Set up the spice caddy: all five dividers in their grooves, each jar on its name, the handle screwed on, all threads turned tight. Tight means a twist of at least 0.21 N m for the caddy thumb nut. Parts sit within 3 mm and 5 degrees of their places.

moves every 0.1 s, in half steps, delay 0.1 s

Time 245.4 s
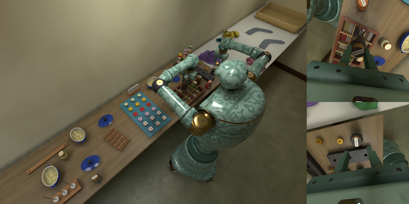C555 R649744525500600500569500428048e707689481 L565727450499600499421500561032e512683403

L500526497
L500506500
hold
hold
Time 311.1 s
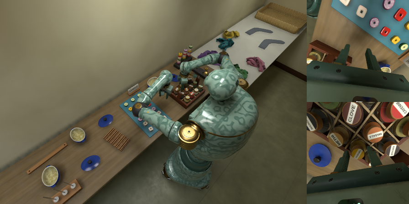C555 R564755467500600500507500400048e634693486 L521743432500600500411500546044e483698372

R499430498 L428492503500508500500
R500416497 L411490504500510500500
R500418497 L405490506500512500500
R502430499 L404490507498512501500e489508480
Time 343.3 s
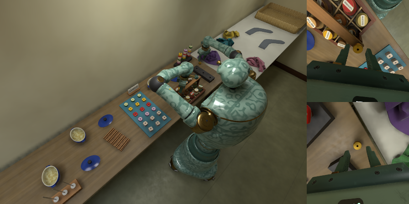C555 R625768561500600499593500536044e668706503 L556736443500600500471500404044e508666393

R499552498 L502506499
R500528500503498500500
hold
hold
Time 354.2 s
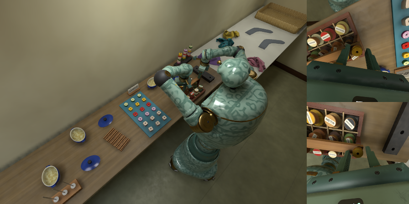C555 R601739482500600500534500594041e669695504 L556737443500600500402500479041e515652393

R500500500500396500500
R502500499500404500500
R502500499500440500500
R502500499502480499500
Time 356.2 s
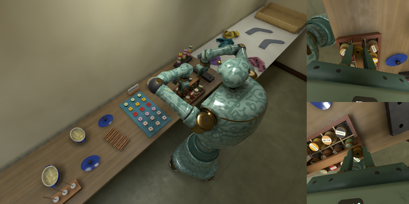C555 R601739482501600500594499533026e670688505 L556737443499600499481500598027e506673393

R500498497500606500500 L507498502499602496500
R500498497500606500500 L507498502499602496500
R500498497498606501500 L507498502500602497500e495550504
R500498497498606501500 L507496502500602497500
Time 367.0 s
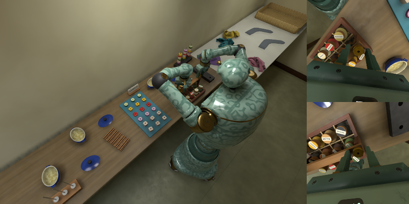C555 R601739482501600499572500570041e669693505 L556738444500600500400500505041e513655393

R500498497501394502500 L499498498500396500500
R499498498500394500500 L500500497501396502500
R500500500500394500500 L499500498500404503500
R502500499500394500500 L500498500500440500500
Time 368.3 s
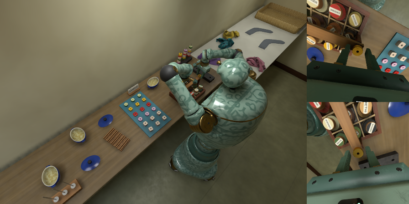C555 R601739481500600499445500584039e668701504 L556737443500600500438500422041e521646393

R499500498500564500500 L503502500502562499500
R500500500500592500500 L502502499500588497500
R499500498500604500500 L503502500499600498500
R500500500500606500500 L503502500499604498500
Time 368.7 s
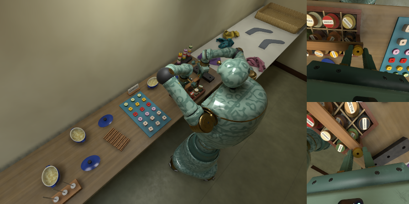C555 R601739482500600500487500599027e669698504 L556737444500600500411500455027e516651393

R499500498500606500500 L503500500500604497500
R499500498500606500500 L503500500500604497500
R500500497500606500500 L503500500500604497500
R500500497500606500500 L504500502500604497500
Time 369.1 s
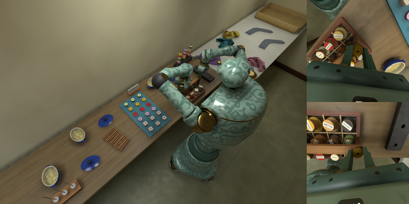C555 R601739482500600500570500571027e669691505 L556737443499600500408500540027e509663393

R500500497500606500500 L504500502500604497500
R500500497500606500500 L504500502500604497500
R499500498498606501500 L504500502500604497500
R499500498498606501500 L504500502500604497500
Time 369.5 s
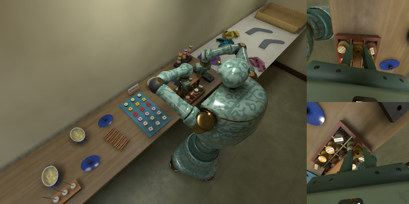C555 R601739482501600500600499508027e670688505 L556738443499600499455500589027e507670394

R498500497498606501500 L504498502500602497500
R498500497498606501500 L504498502500604497500
R498500497498606501500 L504498502500604497500
R498500497498606501500 L505498503500604497500
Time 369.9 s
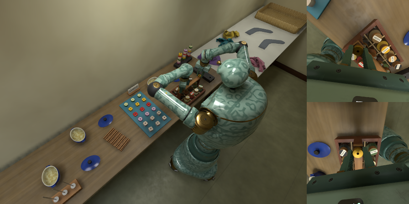C555 R601739482501600500575499433027e670683504 L556738443499600499531501595026e505679394

R498500497498606501500 L505498503500604497500
R498500497498606501500 L505498503500604497500
R498500497498606501500 L507498505500604497500
R498500497498606501500 L507496505500602497500
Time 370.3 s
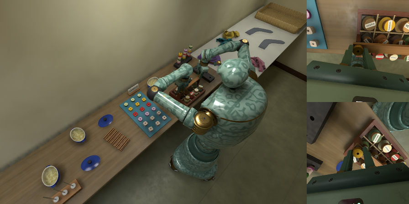C555 R601739482501600500493500400027e670678504 L556738443499600499593501536026e504689394

R498500497498606501500 L507496505500602497500e507546505
R498500497498606501500 L508496507502604496500e508550504
R498500497498606501500 L508496507502604496500e511546504
R498500497498606501500 L508496507502596496500e511542504
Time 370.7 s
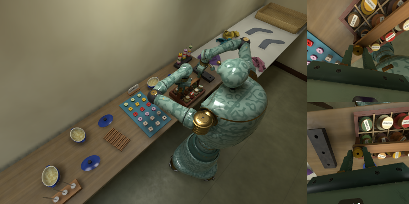C555 R601740482501600499422500437027e670674503 L555738443498600499591501459026e506699395

R498500497498606501500 L509496505503560498500
R498498497498598501500 L509496505503522498500
R498498497498560501500
hold
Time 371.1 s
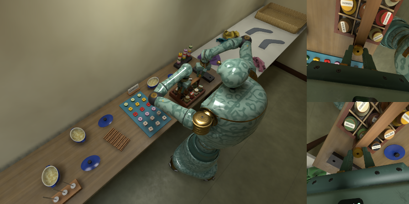C555 R601740482500600499400500500027e670671502 L555738443498600499571501429026e507702395

hold
hold
R498498497498486501514 L509496505502486496515
R498498497498468501500 L509496505502468496500
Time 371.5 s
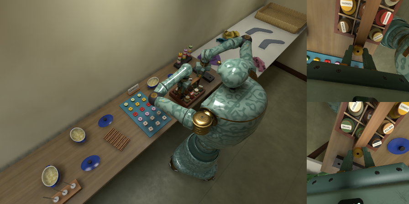C555 R601740482500600499400500508027e669670502 L555738443498600499572501430027e507701395

R499500498500436500500 L504498502502440499500
R499500498501410502500 L500500497502414499500
R500498497501398502500 L500500497500402500500
R503500500500396500500 L500498500500400500500e495464497
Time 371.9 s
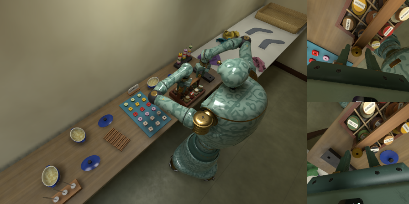C555 R600739482500600499410499456041e670674503 L557738444500600500597500475041e505694395

R503500500500396500500 L500498500500400500500
R500500500500396500500 L500500497500400500500
R499500498500396500500 L499500498500400500500
R502498499500396500500 L499498498498400501500
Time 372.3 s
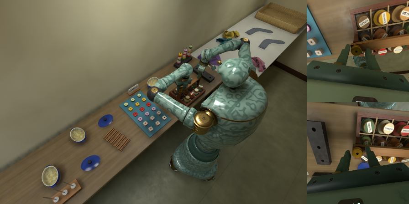C555 R601740482501600499469499405041e669678504 L557738444500600500587500550041e504686394

R502498499501396502500 L500498500498400501500
R500500500501396502500 L502500499501400502500
R500500500500398500500 L500500497500400500500
R500498500500396500500 L499498498500406500500
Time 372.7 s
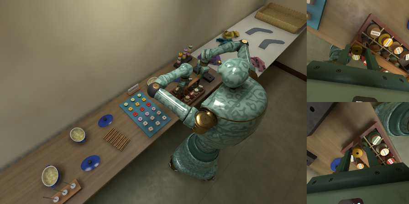C555 R601740482500600499537499407041e670681504 L557738444500600500537500593041e505678394

R500498500501396502500 L500498500500442500500
R502500499501404502500
R502500499500440500500
R500500500500480500500
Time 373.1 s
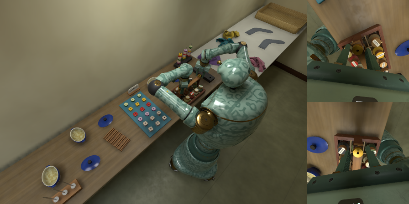C555 R601739482500600499591499459041e670686504 L557738444501600500493500600041e506673393

hold
R502498499
R502498499500502500460 L499500498500502500460
R502498499500514500500 L498500497500512500500
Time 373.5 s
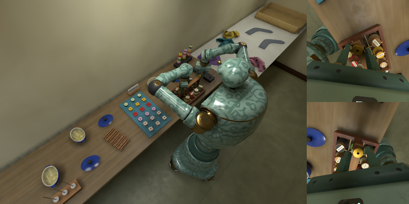C555 R601739482500600499595499468041e670686504 L557738444501600500493500600041e506673393

R502500499500530500500 L498500497500530500500
R502500499500560500500 L498500497500560500500e492534499
R502500499500586500500 L499500498500588500500
R502500499500596500500 L499500498500600500500
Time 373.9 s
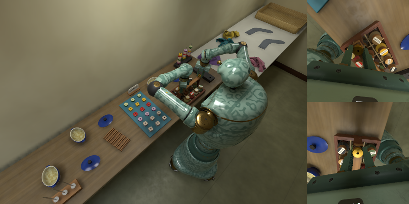C555 R601740482500600499579499438026e670684504 L556738443500600499526500596027e505679394

R500500497499598498500 L498500501500602500500
R502500496499598498500 L498498501502602499500
R502500496499598498500 L498498501502600499500
R502500496499598498500 L501498502502600499500
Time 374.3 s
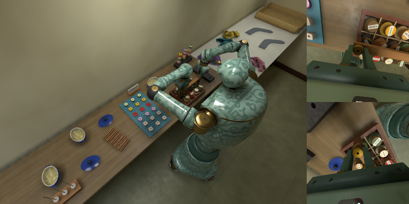C555 R601740482500600499525499403026e670681504 L556738443500600499581501559027e504686394

R502500496499598498500 L502498503502602499500
R502500496497598500500 L502498503502602499500e505548503
R502500496497598500500 L502498503502600499500
R501500494497598500500 L505498503500602497500
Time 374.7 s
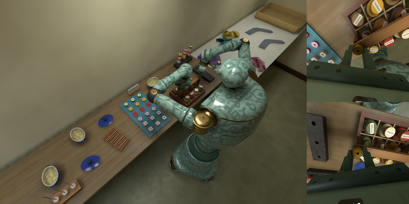C555 R601740482500600500453500412026e670677504 L555738443499600499599501486027e505694394

R501498494497598500500 L505496503502602496500
R501498494497598500500 L507496502502602496500e512546503
R501498494498598501500 L507496502502594496500
R501498494498598501500 L507496502500558497500
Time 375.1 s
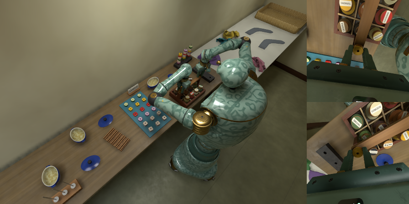C555 R601740482500600500403500477026e670672503 L555738443499600499554500416027e507705395

R501498494498590501500 L508496501502520499500
R499498496498556501500
R499498496498520501500 L508496501
hold
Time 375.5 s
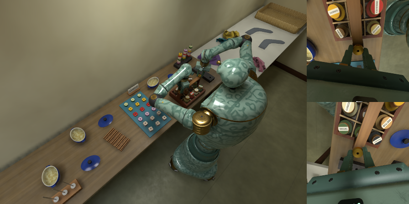C555 R601740482500600500404500528026e669670502 L555738443499600500539500408027e507706395

hold
R499498496498486501515 L508496501500486497514
R499498496498466501500 L508496501502468499500
R499500496498436501500 L506498501502440499500
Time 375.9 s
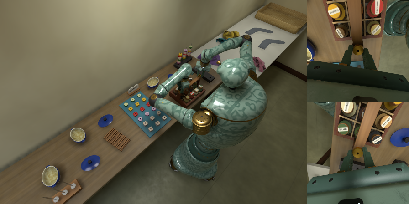C555 R601740482500600500404500526037e669670502 L555738443499600499543500410040e507705395

R500500497500412500500 L500500500502416499500e492474496
R500500500500402500500 L499500498500406500500
R500498500500398500500 L499500498500404500500
R502498499501398502500 L500498497500404500500
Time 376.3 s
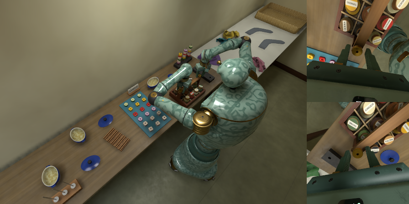C555 R601740481500600499409500458041e669674503 L556738443499600500589500455041e505697394

R502500499501398502500 L500498497500404500500e496464498
R502500499500398500500 L500500500500404500500
R500500500500398500500 L500500500500404500500
R500500500500400500500 L499498498500404500500
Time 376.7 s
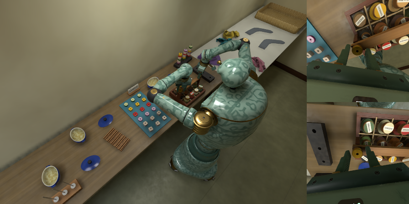C555 R601740481500600499457499410041e670677504 L556738443500600500598500519041e504691394

R502498499500400500500 L499498498500404500500
R502498499500398500500 L502500499498404501500
R502500499500398500500 L502500499498402501500
R500500500501398502500 L499498498500402500500
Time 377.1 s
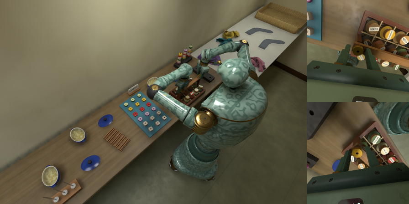C555 R601739481501600499541499409041e670683504 L556738443500600499552501585041e505679394

R500500500501400502500 L499498498500404500500
R502500499500398500500 L499500498500404500500
R502500499500404500500 L500500500498412501500
R500498500500442500500 L502498499498446501500
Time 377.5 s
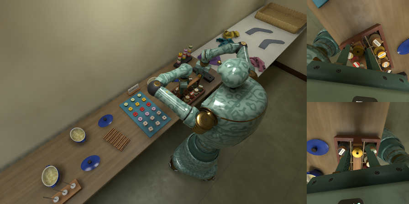C555 R601740481501600499589499455041e670686504 L556738443501600500490500599041e506673393

L502498499500482500500
R500500500501498502500
L499500498500500500500
R502498499500500500500 Le497508500
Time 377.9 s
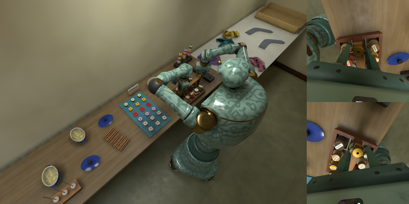C555 R601740482500600500598500480041e670687504 L556738443501600500466501594041e506670393

hold
L502498499
R499500498500502500460 L502498499500502500460
R500500500500514500500 L503498500500514500500
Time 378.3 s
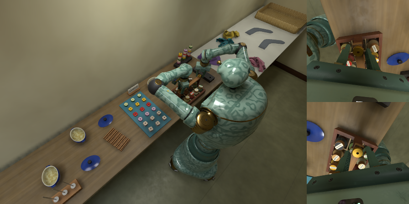C555 R601739482500600499598499480041e670687504 L556738443500600500466501594041e506671393

R500502500500532500500 L501498502500530500500
R500502500500562500500 L503498500500558500500
R500502500500590500500 L503498500502584499500
R500502500500604500500 L503498500500596497500
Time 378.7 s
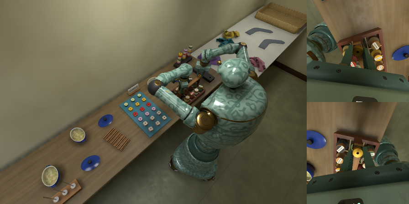C555 R601740482500600499589499455027e670686504 L556738443500600500490500599027e506673393

R502502499499608498500 L503498500499598498500
R502502499499606498500 L503498500502596499500
R502502499499606498500 L504498502502596499500
R502502499499606498500 L504498502500598497500
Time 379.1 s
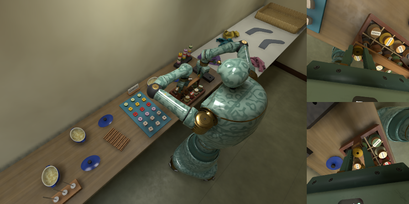C555 R601740482500600499531499405027e670682504 L556738443500600500558501581027e504682394

R500502497499604498500 L504496502500596497500e500544503
R502500496498606501500e499474496 L504496502502596499500
R502500496498608501500 L504496502502598499500
R502500496497608500500 L506496501502598499500
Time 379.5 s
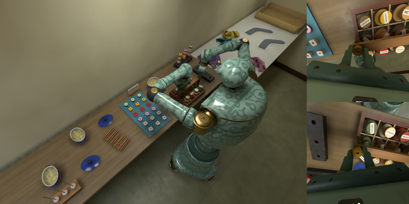C555 R601740482500600500454500411027e670677504 L556738443499600499598501521027e504690394

R499500496497608500500 L504496499502596499500
R499500496498606501500 L504496499500596497500e508544504
R499500496498600501500 L504496499500598497500
R499498496500562500500 L504496499500600497500
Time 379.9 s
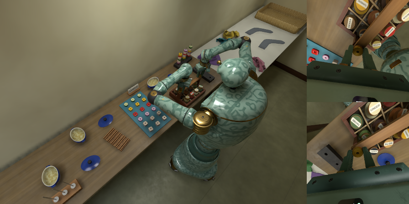C555 R601740482500600499404500472028e670673503 L556738444499600500587501451027e506699395

R498498497501522502500 L504498499500594500500
L503498498500558500500
R498498497
R498498497498502501500
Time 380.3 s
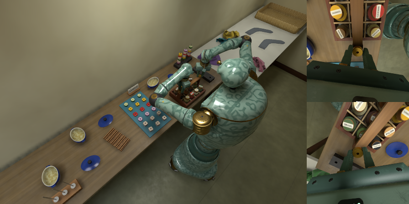C555 R601740482500600500400500499026e669671503 L556738444500600500543500410027e507705395

hold
hold
R498498497498502501540 L500498497500502500540
R498498497498500501540 L500498497500502500540
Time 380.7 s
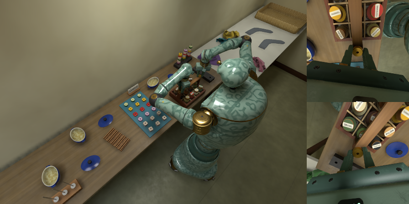C555 R601740482500600499400500500026e669671503 L556738444500600500543500410027e507705395

R498498497501500502540 L499498498500502500535
R499498498501500502511
R502494499500500500500 L500496500
R504474499 L500476497
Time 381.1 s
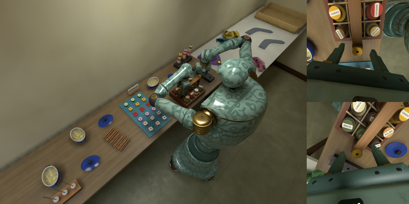C555 R601740481500600499400500500070e669671503 L556738443500600500542500409070e507705395

R512452496 L501454489
R537446489 L505446465e487452493
R562450482 L510448441
R575458479 L511458427
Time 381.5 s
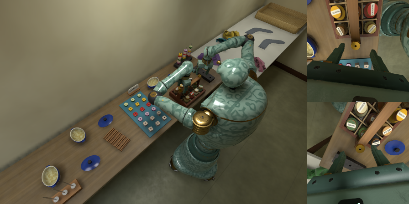C555 R604731481500600499400500500070e674668501 L557730440500600501542501409070e505698395

R578466479 L510466423
R568474482 L508474433e477450467
R552482485 L506480449
R528490490502500499500 L503488472497500500500
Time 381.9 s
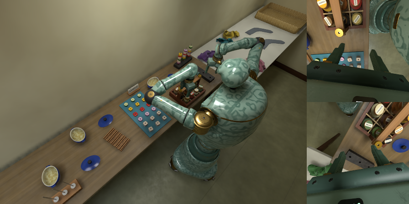C555 R622723476499600499400499500070e694671494 L559721424499600501542501409070e499685387

hold
hold
hold
hold
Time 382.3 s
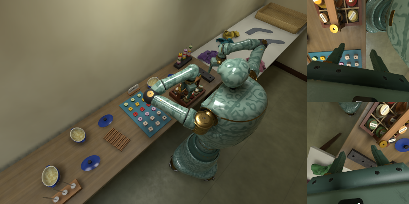C555 R624722475499600500400499500070e694671493 L559720422500600500542500409070e499684386

hold
hold
hold
hold
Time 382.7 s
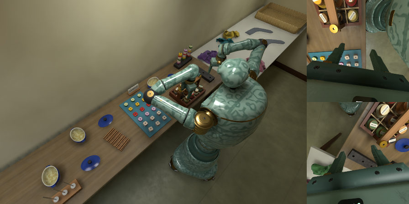C555 R624722475499600500400499500070e694671493 L559720422500600500542500409070e499684386

hold
hold
hold
hold
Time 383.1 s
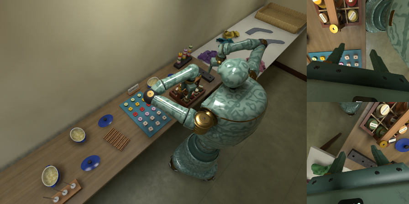C555 R624722475500600500400500500070e694671493 L559720422500600500542500409070e499684387

hold
hold
hold
hold
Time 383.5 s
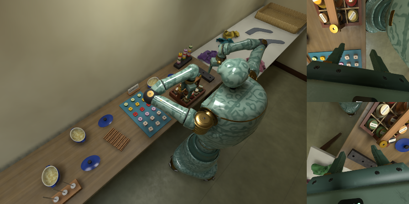C555 R624722475500600500400500500070e694671493 L559720422500600500542500409070e499684387

done
